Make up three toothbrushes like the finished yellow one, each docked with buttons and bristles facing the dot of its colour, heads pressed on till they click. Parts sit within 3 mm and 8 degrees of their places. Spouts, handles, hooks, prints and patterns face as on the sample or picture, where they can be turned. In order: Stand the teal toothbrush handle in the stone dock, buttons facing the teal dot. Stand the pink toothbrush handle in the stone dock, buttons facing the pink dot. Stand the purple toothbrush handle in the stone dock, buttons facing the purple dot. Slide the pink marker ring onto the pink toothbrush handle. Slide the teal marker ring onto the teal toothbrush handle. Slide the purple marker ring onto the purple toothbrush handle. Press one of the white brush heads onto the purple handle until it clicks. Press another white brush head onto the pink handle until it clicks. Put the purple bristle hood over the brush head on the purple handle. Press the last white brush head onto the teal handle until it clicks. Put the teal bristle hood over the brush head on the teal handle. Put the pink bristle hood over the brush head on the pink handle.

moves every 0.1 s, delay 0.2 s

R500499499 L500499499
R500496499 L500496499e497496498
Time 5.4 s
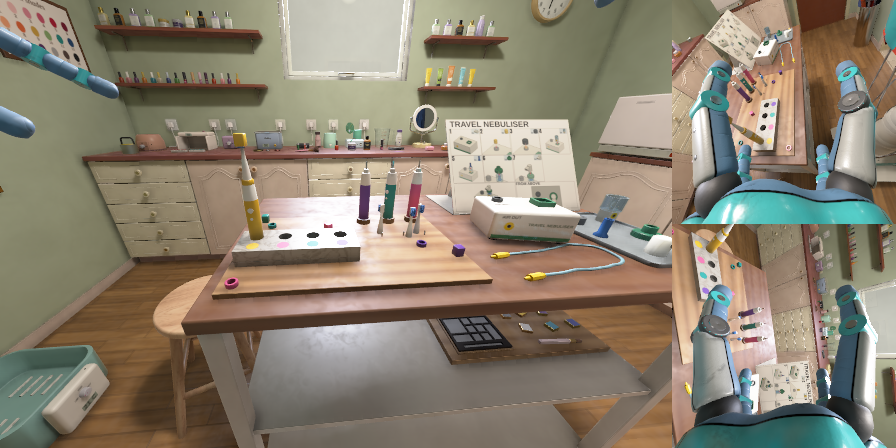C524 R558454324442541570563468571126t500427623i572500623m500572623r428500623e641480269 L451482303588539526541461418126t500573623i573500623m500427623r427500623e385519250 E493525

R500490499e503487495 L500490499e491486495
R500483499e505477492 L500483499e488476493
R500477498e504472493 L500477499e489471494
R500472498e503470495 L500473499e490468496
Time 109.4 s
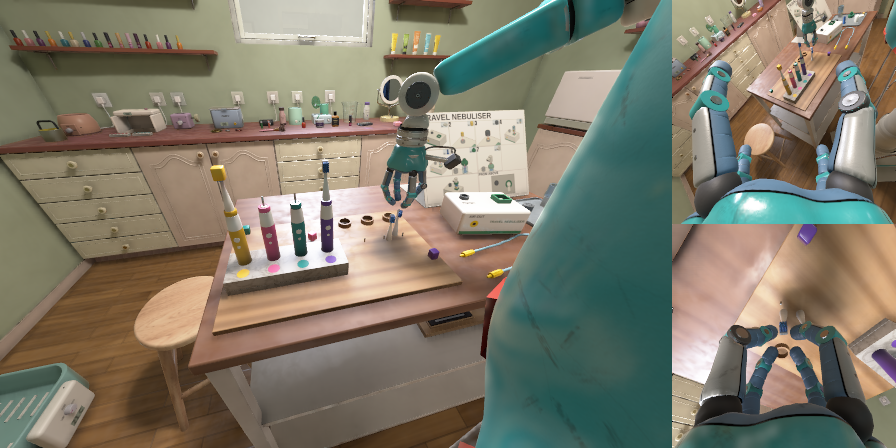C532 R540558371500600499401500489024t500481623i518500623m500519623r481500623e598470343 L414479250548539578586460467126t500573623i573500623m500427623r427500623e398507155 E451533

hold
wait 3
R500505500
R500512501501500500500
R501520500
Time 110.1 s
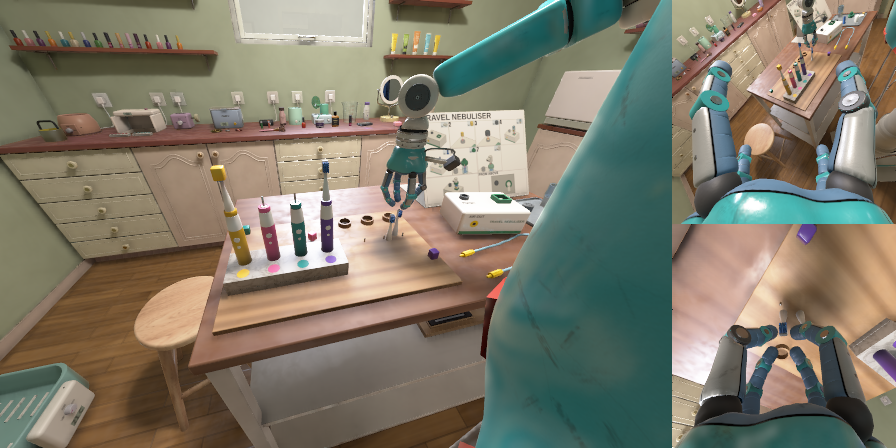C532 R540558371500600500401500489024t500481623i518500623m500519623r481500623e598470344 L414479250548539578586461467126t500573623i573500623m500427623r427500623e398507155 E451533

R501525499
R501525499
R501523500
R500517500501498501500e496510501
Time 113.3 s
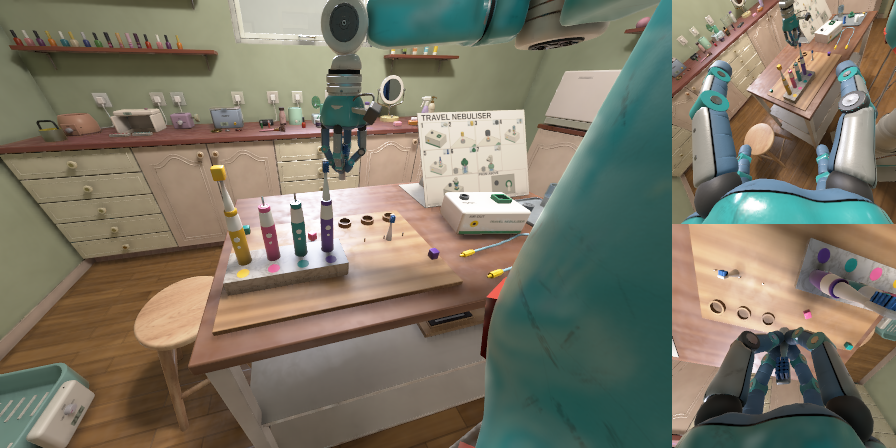C532 R500533362500600501405499531004t500491623i510500623m500509623r492500623e572478353 L414479250548539578586461467126t500573623i573500623m500427623r427500623e398507155 E451533

R460485472500511500500
R462486469500511501500e460502501
R465489469500509501500
R470493472500508500500
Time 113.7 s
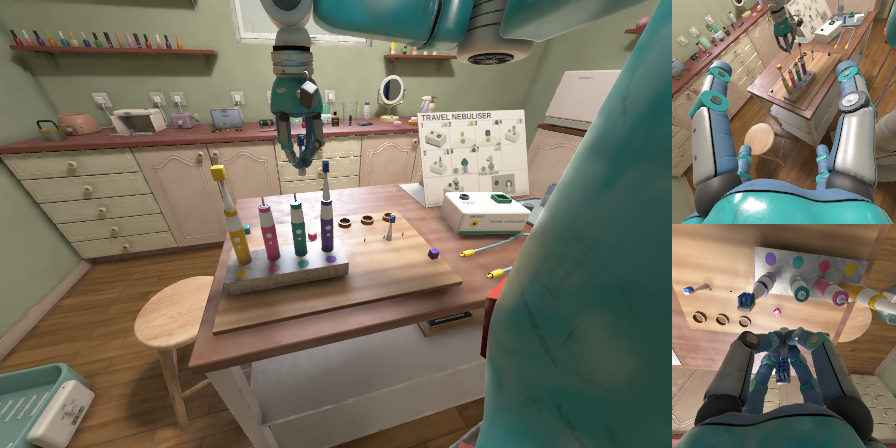C532 R484528351500600501410500545004t500491623i510500623m500509623r492500623e559480354 L414479250548539578586461467126t500573623i573500623m500427623r427500623e398507155 E451533

R478502478500507500500
R484509484500506501500
R492511492
R498510497500502500500
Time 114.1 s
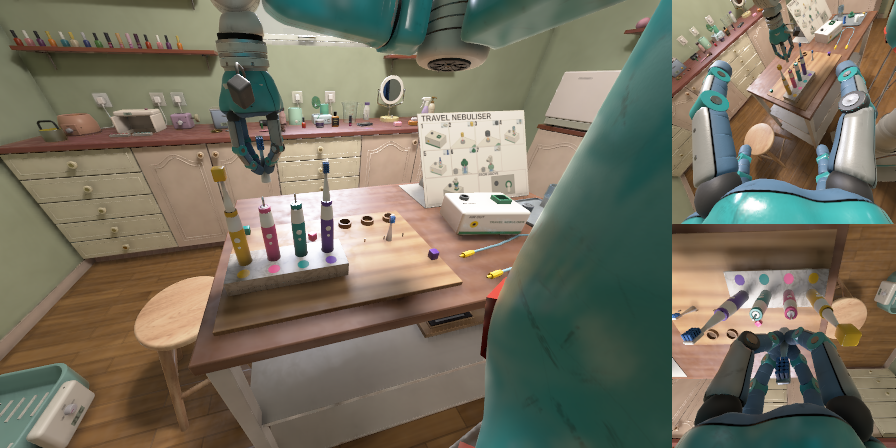C532 R472527340499600501416499555004t500491623i510500623m500509623r492500623e544482353 L414479250548539578586460467126t500573623i573500623m500427623r427500623e398507155 E451533

hold
Rm500478485r519499488
R501499500
hold
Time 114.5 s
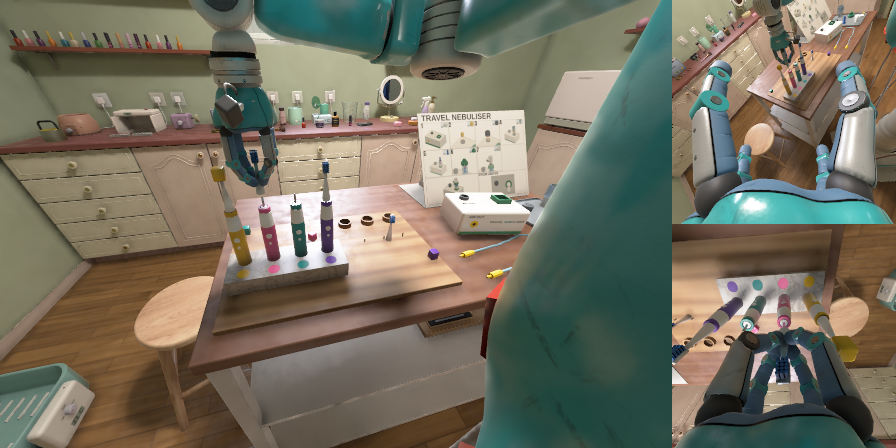C532 R470531339499600501418499557004t500491623i510500623m500509623r492500623e542485352 L414479250548539578586460467126t500573623i573500623m500427623r427500623e398507155 E451533

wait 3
R501499500500502499500
R500501500499505499500
R500503499498506499500
R500504499
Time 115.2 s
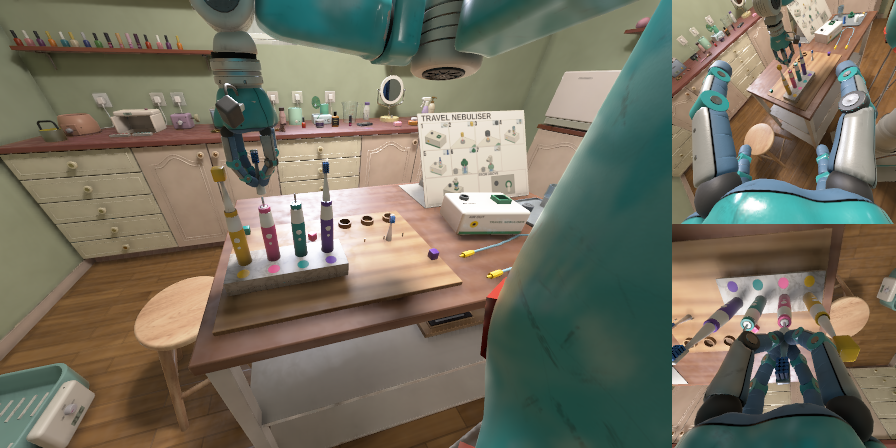C532 R471531339500600501419500559004t500491623i510500623m500509623r492500623e541485352 L414479250548539578586460467126t500573623i573500623m500427623r427500623e398507155 E451533

R501504499
R501505499
R501505500
R501504500
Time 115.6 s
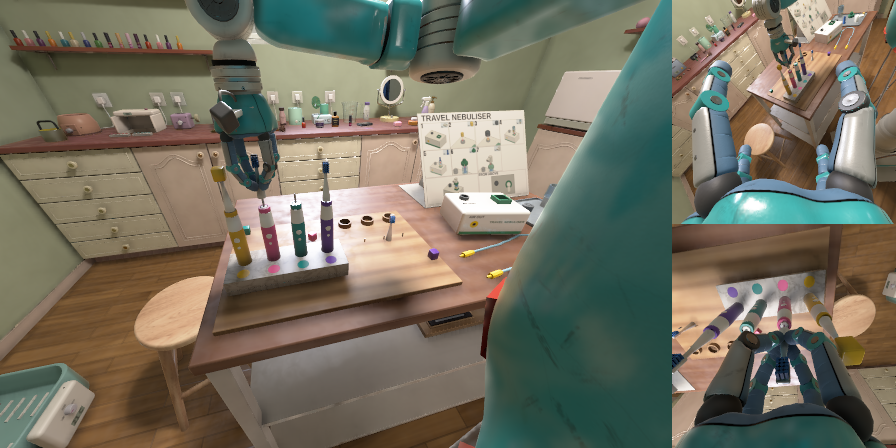C532 R471534339501600499422501562004t500491623i510500623m500509623r492500623e541487352 L414479250548539578586460467126t500573623i573500623m500427623r427500623e398507155 E451533

R501505499
R501507499
R501508500
R500507500
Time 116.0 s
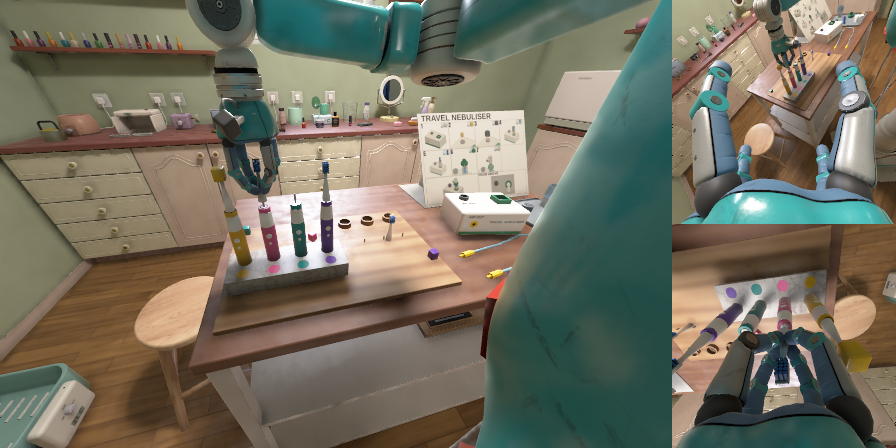C532 R470536339501600499422501562004t500491623i510500623m500509623r492500623e541488352 L414479250548539578586461467126t500573623i573500623m500427623r427500623e398507155 E451533

R501508499
R502510499t500514491i480499487m501478485r519499488
R502512500i480499487m501478485r519499488
R500499501500500500500m500479486r521500487
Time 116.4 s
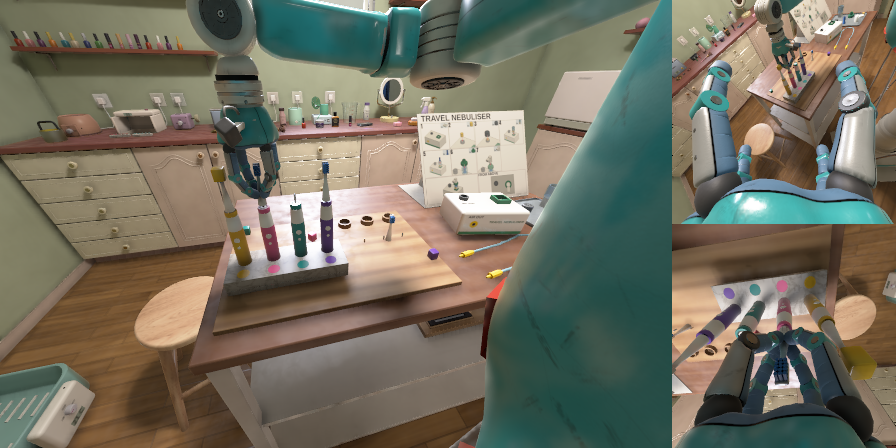C532 R470537339500600499422501562004t500491623i510500623m500509623r491500623e541488352 L414479250548539578586461467126t500573623i573500623m500427623r427500623e398507155 E451533

R501497500500500499500
hold
hold
hold
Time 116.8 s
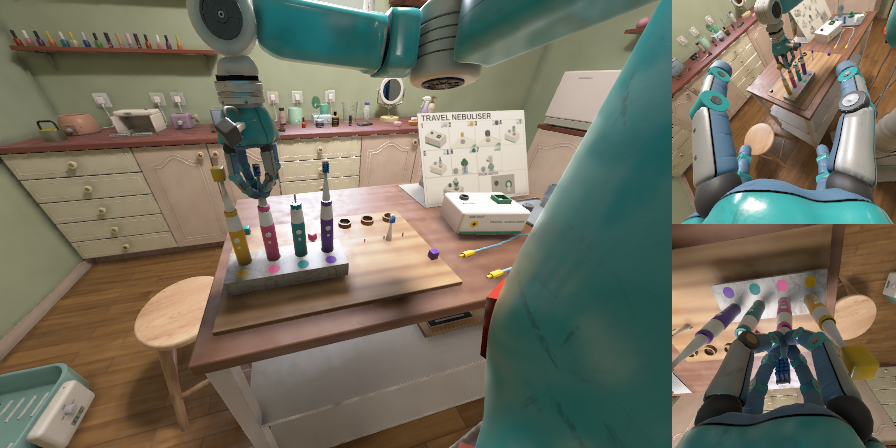C532 R470537339501600499422501562004t500491622i510500623m500509623r492500623e542488351 L414479250548539578586460467126t500573623i573500623m500427623r427500623e398507155 E451533

hold
Rt500510494i484500490m500484490r516500490
R501498499t500504498i494500497m500494497r506500497
Rt500499500i501500500m500501500r499500500
Rt500498500i502500500m500502500r498500500
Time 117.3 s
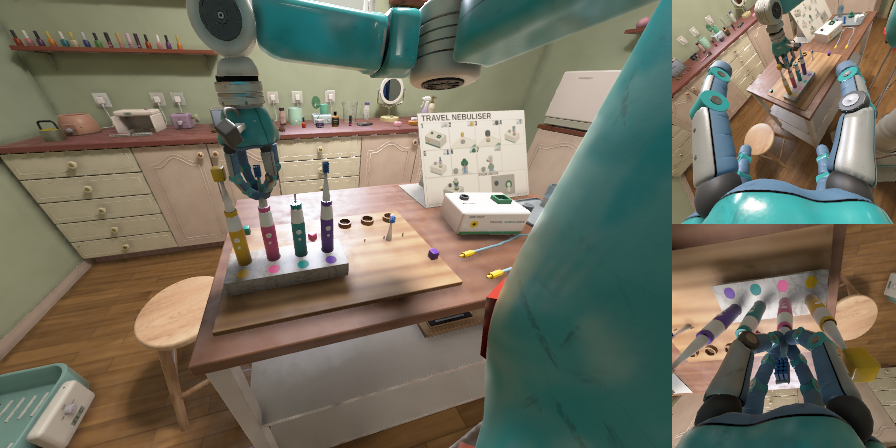C532 R470537339501600499422501562004t500491622i510500623m500509623r492500623e541488351 L414479250548539578586460467126t500573623i573500623m500427623r427500623e398507155 E451533

Rt500497500i503500500m500503500r497500500
Rt500496499i504500499m500504499r496500499
Rt500494500i506500500m500507500r492500500
Ri505500500m500506500r493500500
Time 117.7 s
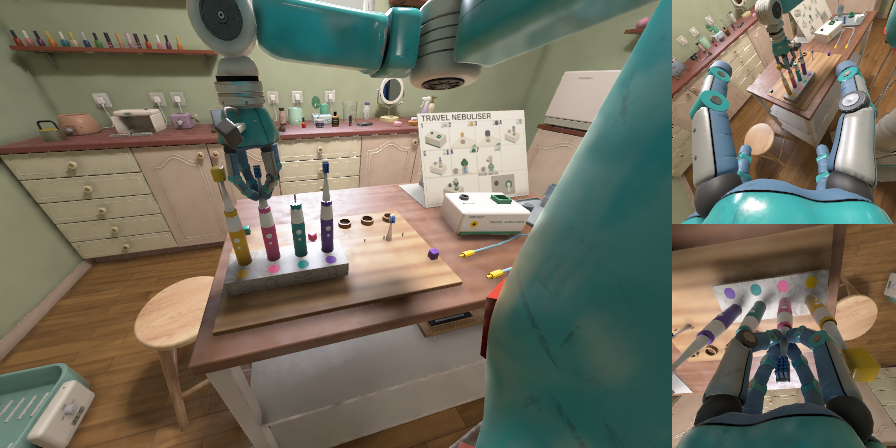C532 R471537339501600499422501562010t500488623i513500623m500511624r489500623e542488351 L414479250548539578586460467126t500573623i573500623m500427623r427500623e398507155 E451533

hold
hold
R500498499
R500492499
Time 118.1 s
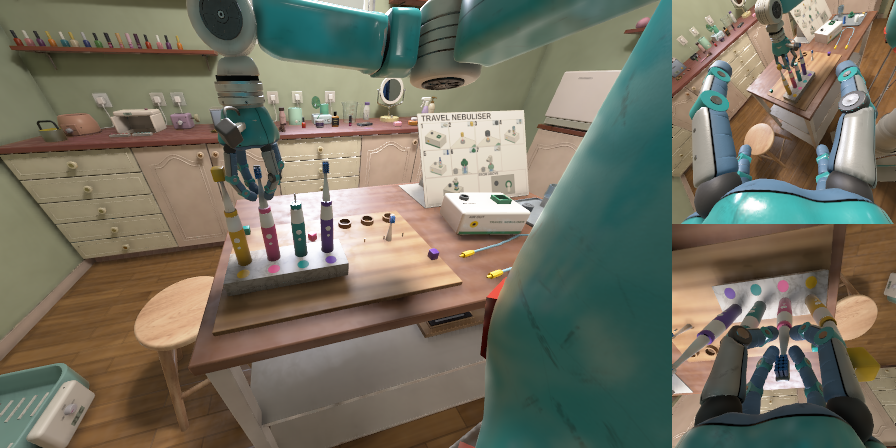C532 R471537339501600499422501562022t500482623i518500623m500518623r482500623e542488351 L414479250548539578586460467126t500573623i573500623m500427623r427500623e398507155 E451533

R501483500
R501472500
R502464500
R507459505500503500500e503474505
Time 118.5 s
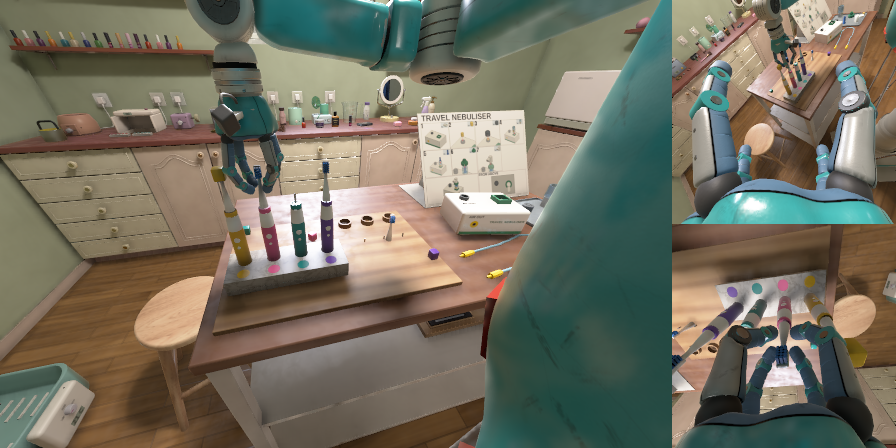C532 R471532339501600499422501562022t500482623i518500623m500518623r482500623e541487352 L414479250548539578586460467126t500573623i573500623m500427623r427500623e398507155 E451533

R515460511500506500500e514467507
R527478520500507500500
R536499527500508500500t500497500i503500500m500503500r498500500
R539513529500509500500
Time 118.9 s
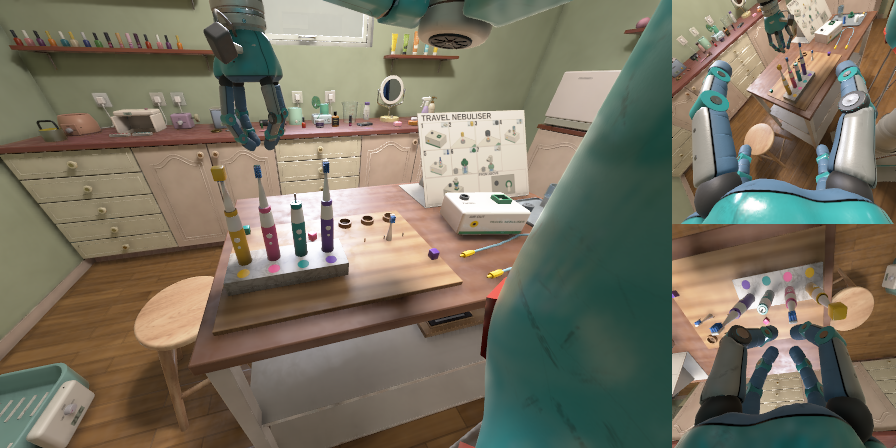C532 R475516343500600500425501567022t500482623i518500623m500518623r482500623e544475354 L414479250548539578586460467126t500573623i573500623m500427623r427500623e398507155 E451533

R539520528500508500500i502500500r498500500
R539523524500508500500
R540523521500508500500
R542524517500508500500
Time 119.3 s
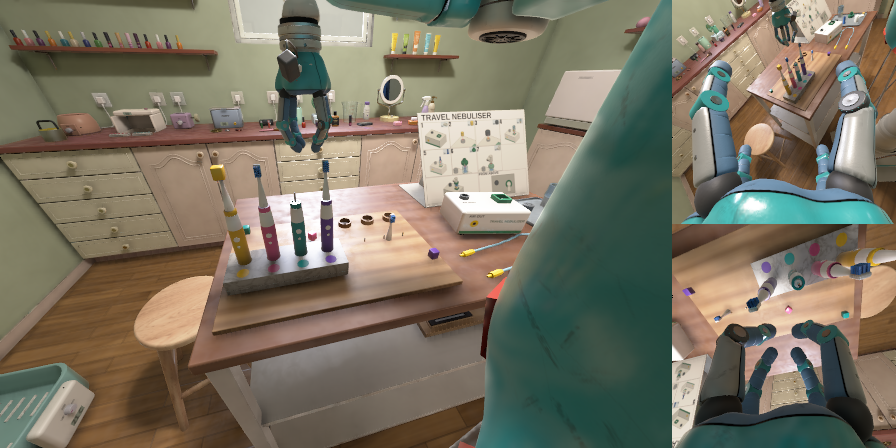C532 R494524357500600499436501577028t500479623i521500623m500521623r480500623e566474354 L414479250548539578586460467126t500573623i573500623m500427623r427500623e398507155 E451533

R543525513501509500500
R544526507501509500500
R544525502500508500500
R544525496500508500500
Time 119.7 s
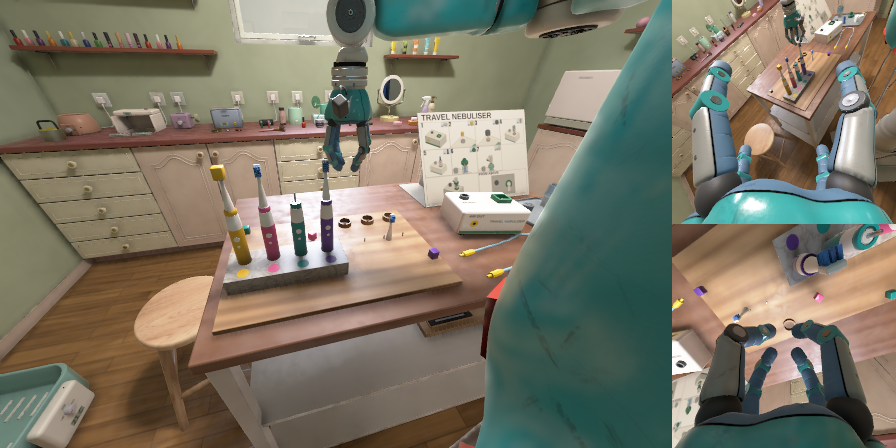C532 R513536363500600500446500584028t500479623i521500623m500521623r480500623e583472350 L414479250548539578586460467126t500573623i573500623m500427623r427500623e398507155 E451533

R544525492500508500500
R544524488500508500500
R544523484500509500500
R543523481500509500500
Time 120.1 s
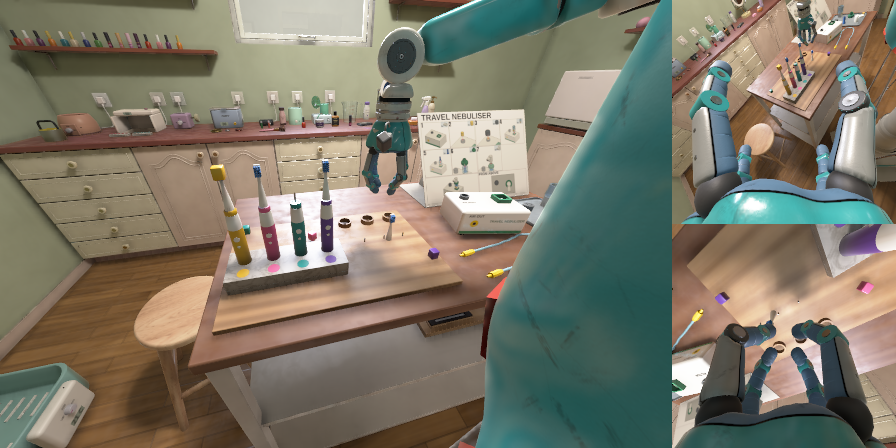C532 R532547360500600500457500590028t500479623i521500623m500521623r480500623e597465344 L414479250548539578586460467126t500573623i573500623m500427623r427500623e398507155 E451533

R540524480500508500500
R535524482500507500500
R530524485500507500500
R523523489500506500500
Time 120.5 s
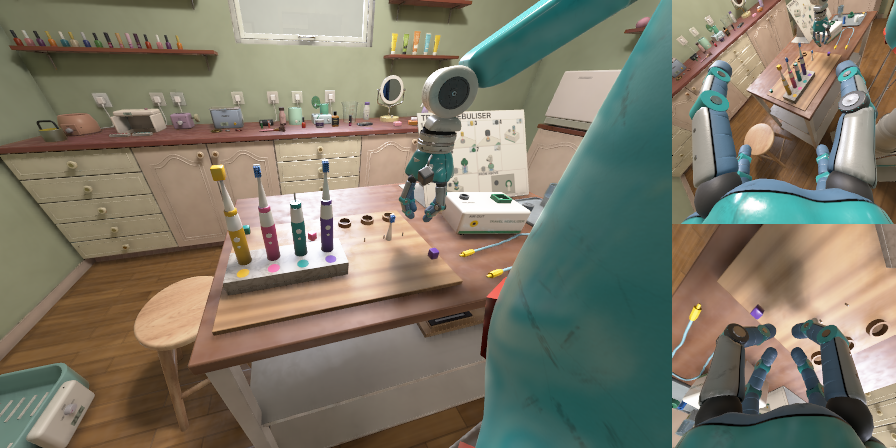C532 R548557353500600500467500594028t500479623i521500623m500521623r480500623e602459339 L414479250548539578586460467126t500573623i573500623m500427623r427500623e398507155 E451533

R516521492500505500500
R508516496
R503511498500501500500
R500505500
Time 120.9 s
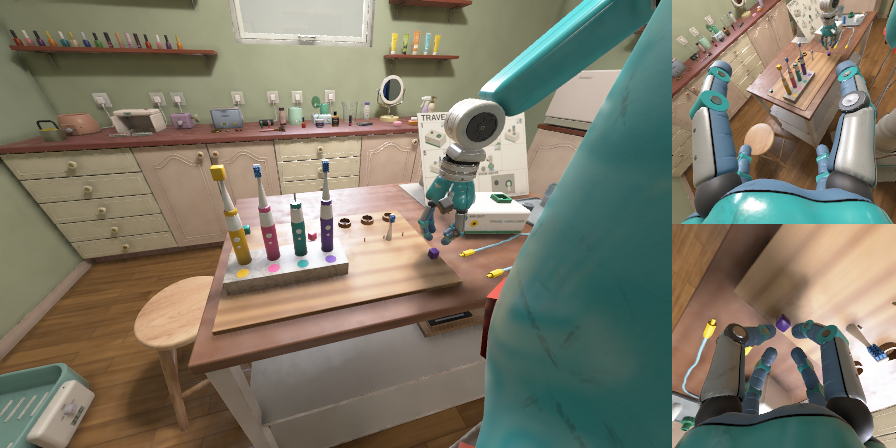C532 R557568349500600500475500597028t500479623i521500623m500521623r480500623e605461338 L414479250548539578586460467126t500573623i573500623m500427623r427500623e398507155 E451533

R500501500
hold
hold
hold
hold
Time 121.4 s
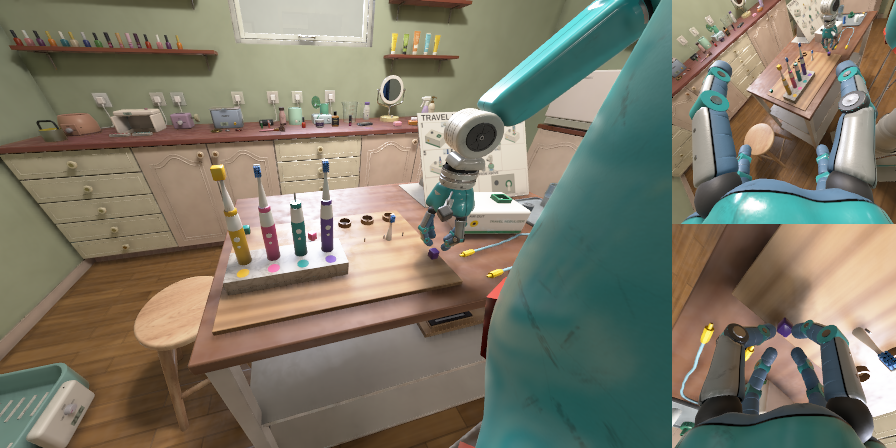C532 R557569349500600500476500597028t500479623i521500623m500521623r480500623e605462338 L414479250548539578586461467126t500573623i573500623m500427623r427500623e398507155 E451533

hold
R499503500501500500500
R499508500
R500512500
R500514500
R500512499500499500500
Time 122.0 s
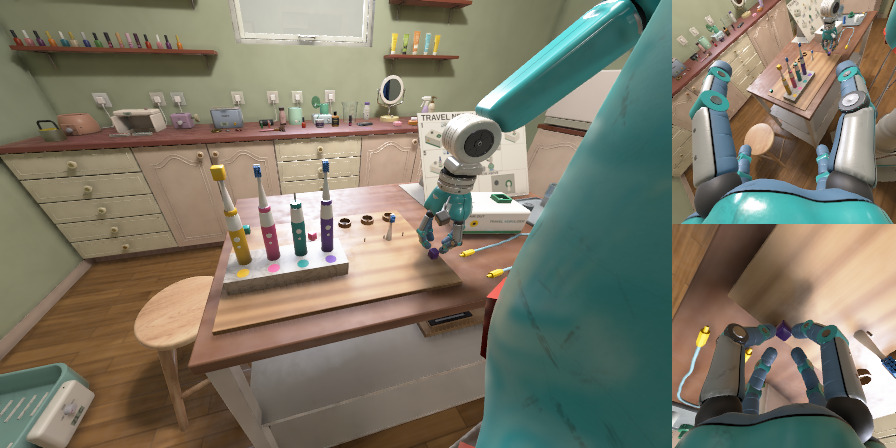C532 R556573349500600501476499597028t500479623i521500623m500521623r480500623e605466339 L414479250548539578586460467126t500573623i573500623m500427623r427500623e398507155 E451533

R500508499500498500500t500504500i496500500m500495500r504500500
R500504500t500505500i495500500m500494500r505500500
Ri495500500
R501499500500501500500t500505500i495500500m500494500r505500500
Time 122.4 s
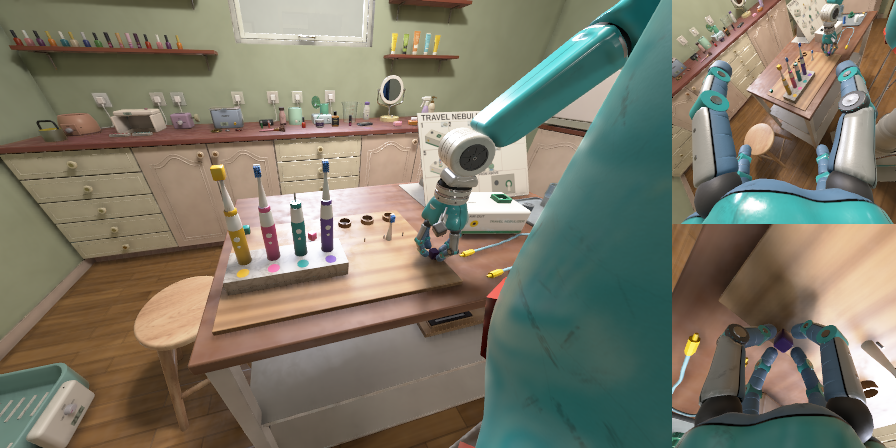C532 R556577349500600500474500597023t500482623i518500623m500518624r482500623e604470339 L414479250548539578586460467126t500573623i573500623m500427623r427500623e398507155 E451533

Rt500505500i495500500m500494500r505500500
R500499500500501500500i495500500m500494500r505500500
R500499500500501500500t500499500i494500500m500499499r501500500
Rt500507496i489500494m500488493r511500494
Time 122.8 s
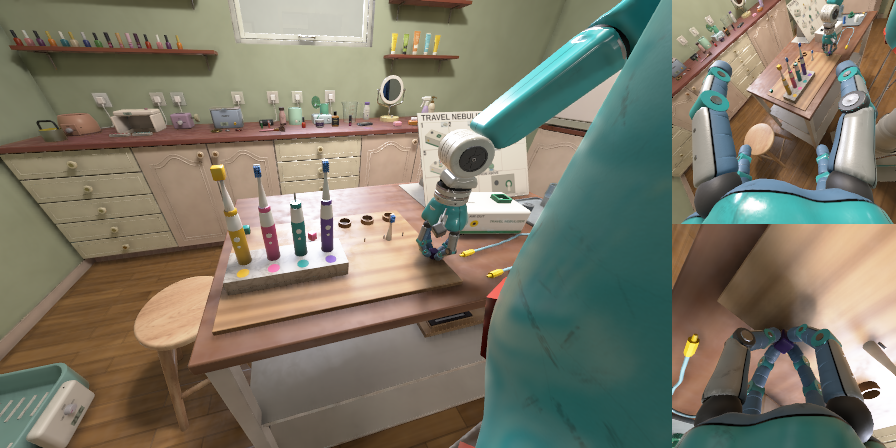C532 R556577349500600500475500597014t500486623i514500624m500514624r486500624e604470339 L414479250548539578586461467126t500573623i573500623m500427623r427500623e398507155 E451533

Rt500515491i480500486m500478485r521500486
Rt500518489i476500483m500474483r525500483
Rt500517490
R500497499r524500484
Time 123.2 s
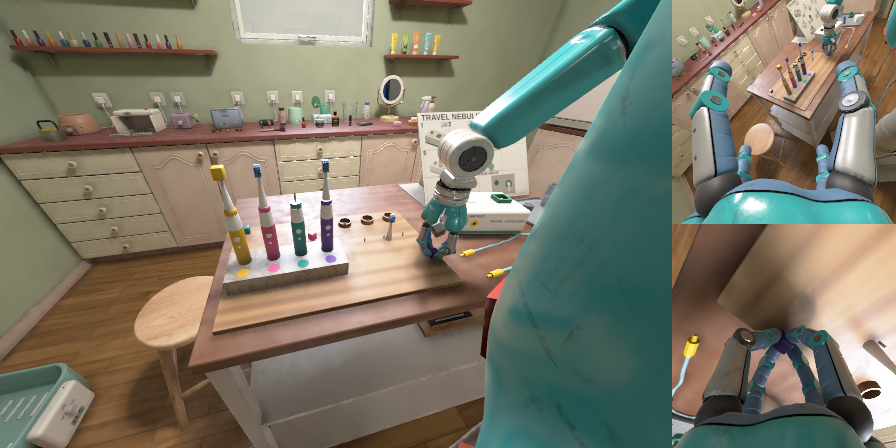C532 R556577349500600500476500597011t500487622i512500623m500512623r487500623e604470339 L414479250548539578586460467126t500573623i573500623m500427623r427500623e398507155 E451533

R500491499t500517490i476500484r525500484
R498482501i476500483m500474483r525500483
R492473503500501500500t500518489
R484466505i475500482m500474482r526500482
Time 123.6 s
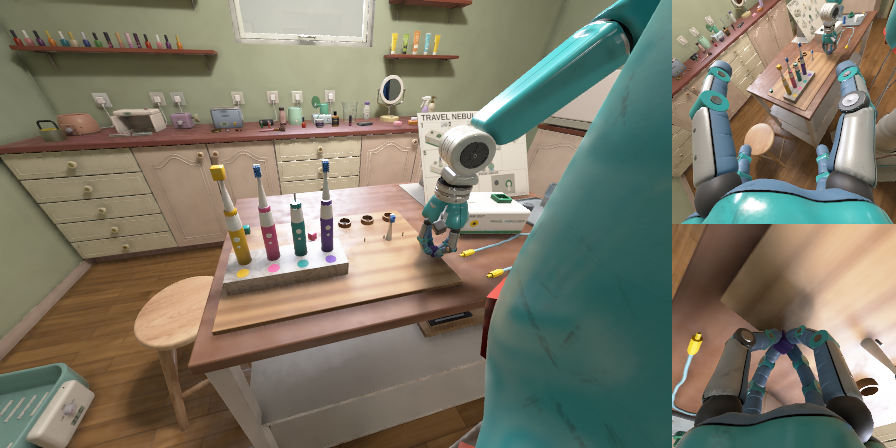C532 R556574349500600500476500597011t500487622i512500623m500512623r487500623e604467339 L414479250548539578586460467126t500573623i573500623m500427623r427500623e398507155 E451533

R475462509i474500482m500473482
R468460512t500519488m500473481r527500481
R464461511500501500500
R462462509e486502510
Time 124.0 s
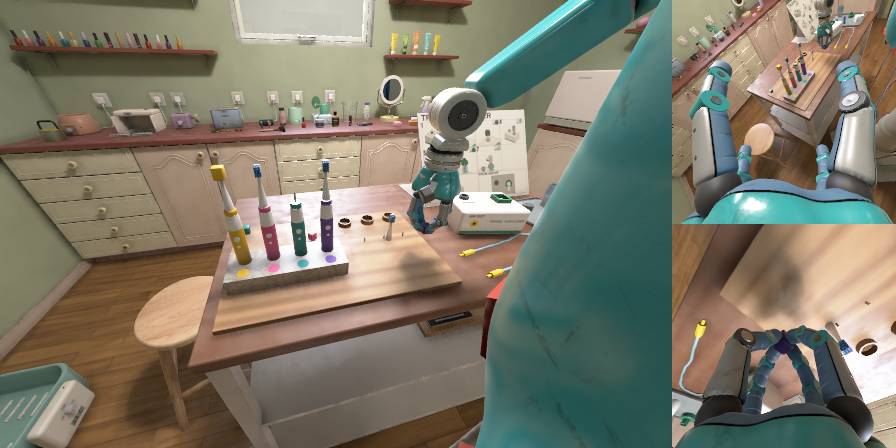C532 R547560352500600501477499597011t500487622i512500622m500512623r487500623e603461339 L414479250548539578586461467126t500573623i573500623m500427623r427500623e398507155 E451533

R461462506e485506511
R461462503e482508512
R462462498500501500500e481510512
R462461495
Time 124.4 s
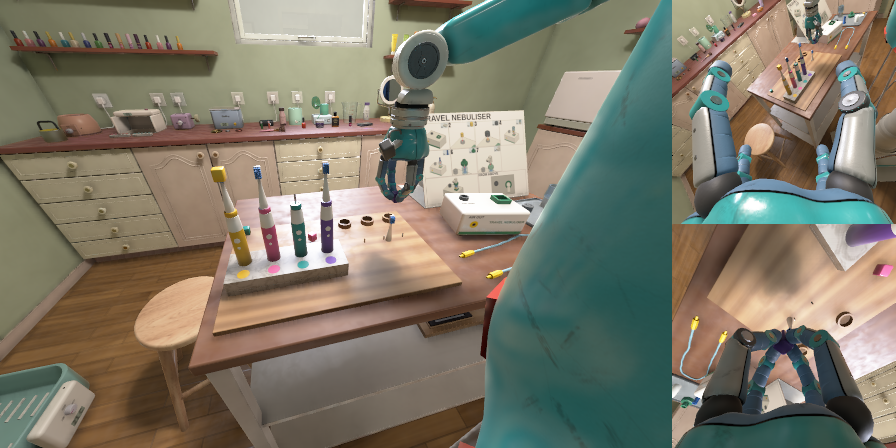C532 R528542355500600500477500597011t500487622i512500622m500512623r487500623e596464344 L414480250548539578586460467126t500573623i573500623m500427623r427500623e398507155 E451533

R462462491
R463463488
R465466485
R467470484500501500500
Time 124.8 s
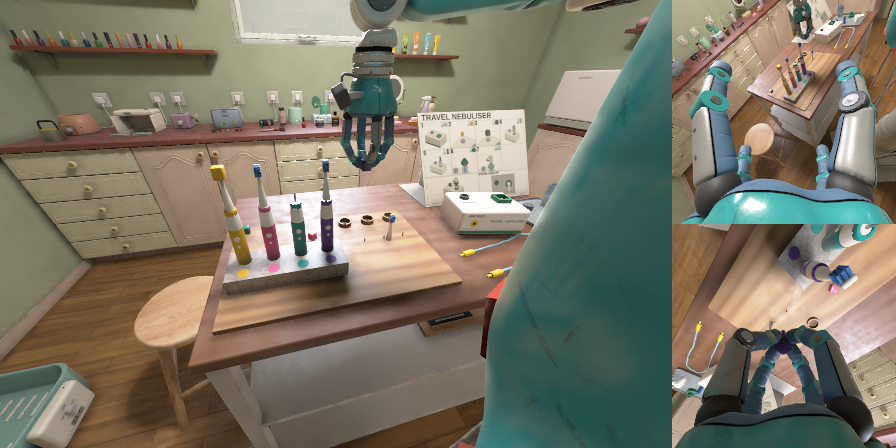C532 R511525352500600501478499598011t500487622i512500622m500512623r487500623e584467350 L414479250548539578586461467126t500573623i573500623m500427623r427500623e398507155 E451533

R472482486
R478494488
R488504493
R496508497
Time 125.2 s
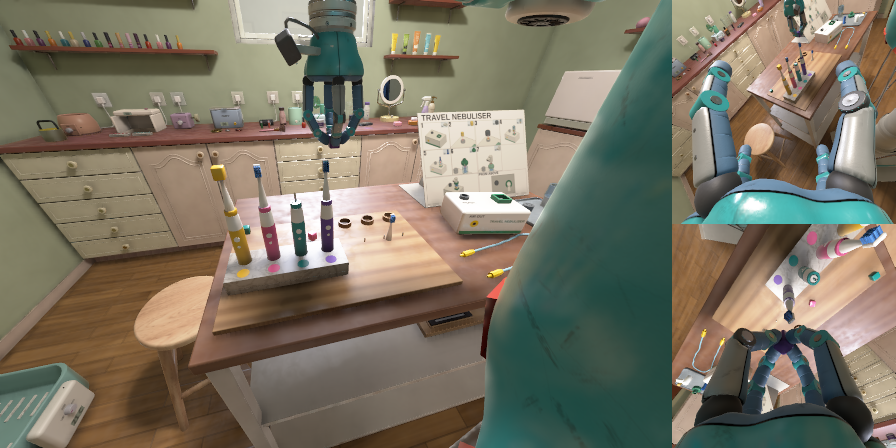C532 R499517346500600500479500598011t500487622i512500622m500512623r487500623e571471354 L414479250548539578586460467126t500573623i573500623m500427623r427500623e398507155 E451533

R500505499
R501501499500500501500
hold
hold
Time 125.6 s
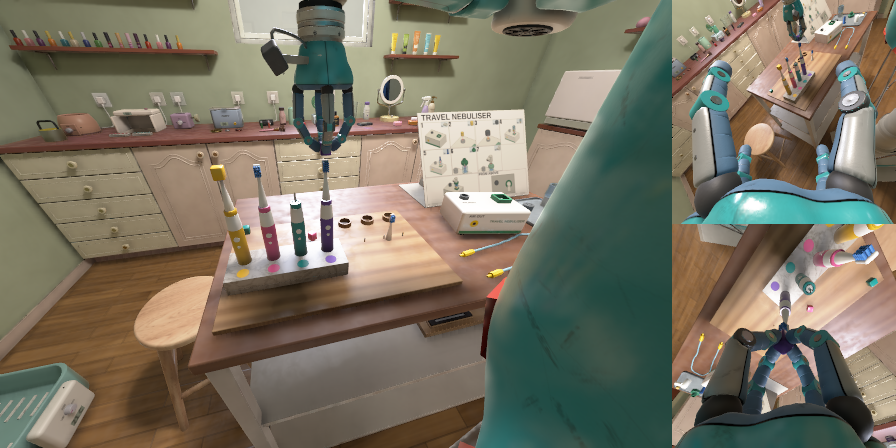C532 R498519345500600500479499598011t500487622i512500622m500512623r487500623e570472354 L414479250548539578586460467126t500573623i573500623m500427623r427500623e398507155 E451533

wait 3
R500500500
R500502500500499500500
R500504500
R501505500500499500500
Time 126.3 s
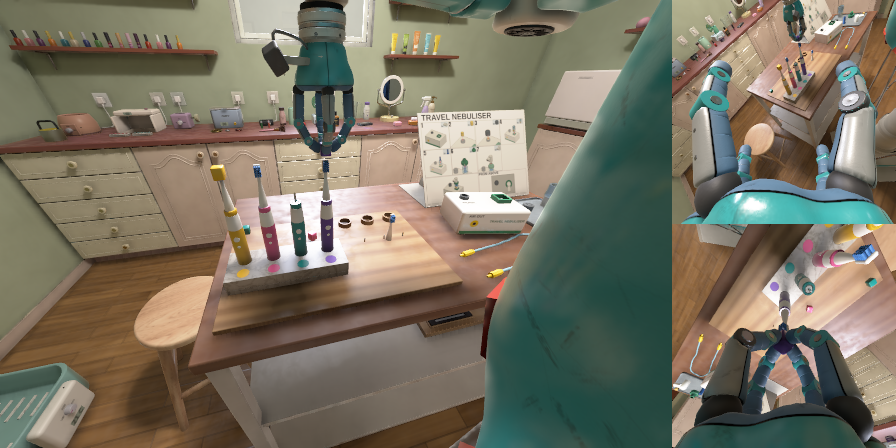C532 R497520345499600500479499598011t500487622i512500622m500512623r487500623e570473354 L414479250548539578586460467126t500573623i573500623m500427623r427500623e398507155 E451533

R501505500i474499482m499473482r527499481
R501504499
R500504499
R500504500
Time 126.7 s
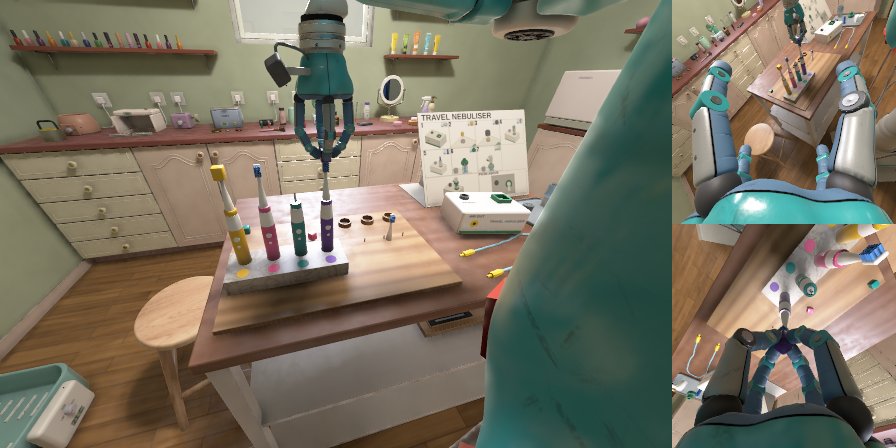C532 R498522345499600500478500598011t500487622i512500622m500512623r487500623e570473354 L414479250548539578586460467126t500573623i573500623m500427623r427500623e398507155 E451533

R501505500
R501505500
R501505499
R501505499i474499482m499473482r527499481
